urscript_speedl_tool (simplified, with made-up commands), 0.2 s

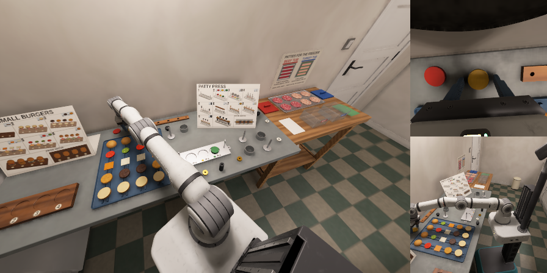R -524 671 705, -4 99 12, 94 0 34, 68. Base. Head -43 47. Camera 690, 0 73 68, 100 0 0

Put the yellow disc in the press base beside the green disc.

speedl(in_tool([0.001, 0.001, 0.003, 0.00, 0.00, 0.00]), a=5)
rq_move(163)
set_base([0.000, 0.000, 0.00])
set_head([0.00, 0.00])
